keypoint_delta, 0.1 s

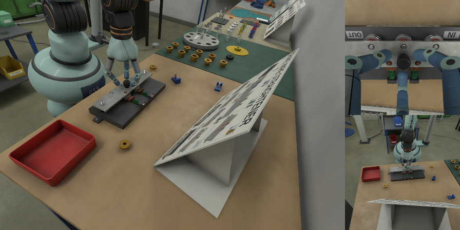R -123 348 525, 0 100 1, 83 -1 55, 39, tips 0 -27 146, 24 14 146, -24 14 146. Base. Camera 423, 8 68 73, 99 -12 0

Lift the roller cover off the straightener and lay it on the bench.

R500505501500501500500501500t500500500i500500500m500500500 B500500500
